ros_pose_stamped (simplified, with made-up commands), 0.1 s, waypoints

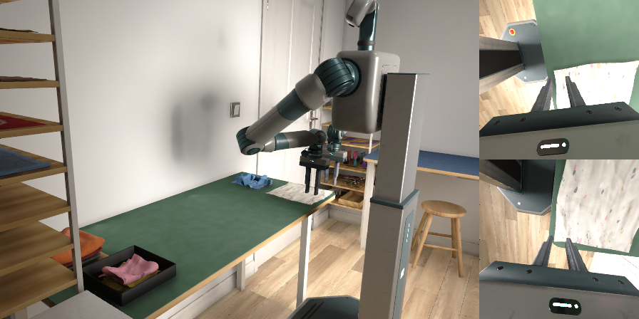R 265 -274 842, 2 1 -100, 100 2 2, 34. L 265 -66 843, 2 0 -100, 100 2 2, 33. Base. Camera -464 1469 1396, 58 -78 -24, -80 -61 2
right_pose: {position: {x: 0.2654, y: -0.2743, z: 0.8421}, orientation: {x: 0.702, y: 0.713, z: 0.009, w: 0.005}}
right_gripper: {position: 0.0338}
left_pose: {position: {x: 0.2651, y: -0.0658, z: 0.8435}, orientation: {x: 0.699, y: 0.715, z: 0.007, w: 0.004}}
left_gripper: {position: 0.0334}
base: {forward: 0.0000, left: 0.0000, turn_left: 0.000}

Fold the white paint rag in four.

right_pose: {position: {x: 0.2642, y: -0.2762, z: 0.8037}, orientation: {x: 0.701, y: 0.713, z: 0.003, w: 0.002}}
left_pose: {position: {x: 0.2626, y: -0.0675, z: 0.8015}, orientation: {x: 0.692, y: 0.722, z: 0.007, w: 0.007}}
base: {forward: -0.0001, left: -0.0008, turn_left: 0.000}
